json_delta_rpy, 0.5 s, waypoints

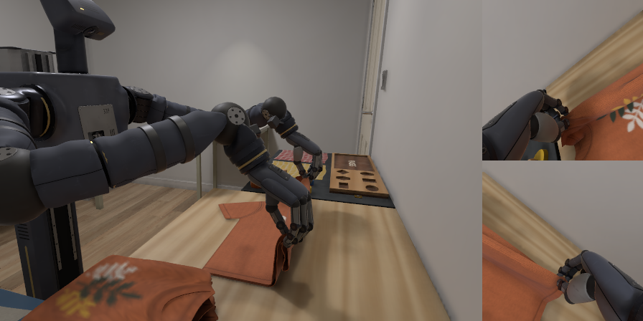R 648 -161 99, 0 0 -100, 100 0 0, 0, tips 17 49 120, 23 60 125, 5 57 124, -12 54 122, -27 56 109. L 648 214 97, 0 0 -100, -100 0 0, 0, tips 19 -47 121, 27 -58 126, 4 -55 125, -12 -51 122, -28 -54 109. Base. Camera 715 -663 355, -28 93 -24, 96 29 1

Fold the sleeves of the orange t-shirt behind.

{"right": {"position": {"x": 5.6, "y": -0.1, "z": -8.1}, "rotation": {"roll": 0.0, "pitch": -0.1, "yaw": -0.1}, "thumb": {"thumb_x": 2.8, "thumb_y": 21.1, "thumb_z": -11.9}, "index": {"index_x": -3.1, "index_y": -18.2, "index_z": -7.8}, "middle": {"middle_x": 0.2, "middle_y": -6.9, "middle_z": -3.1}, "ring": {"ring_x": 0.0, "ring_y": -0.1, "ring_z": 0.0}, "little": {"little_x": 0.1, "little_y": 0.0, "little_z": 0.0}}, "left": {"position": {"x": 5.3, "y": -0.1, "z": -7.3}, "rotation": {"roll": 0.0, "pitch": -0.1, "yaw": 0.0}, "thumb": {"thumb_x": 1.0, "thumb_y": -24.2, "thumb_z": -14.0}, "index": {"index_x": -7.3, "index_y": 19.7, "index_z": -8.2}, "middle": {"middle_x": 0.6, "middle_y": 8.0, "middle_z": -3.7}, "ring": {"ring_x": 0.0, "ring_y": 0.1, "ring_z": 0.0}, "little": {"little_x": 0.1, "little_y": 0.0, "little_z": 0.0}}, "base": {"forward": -0.1, "left": 0.0, "turn_left": 0.0}}
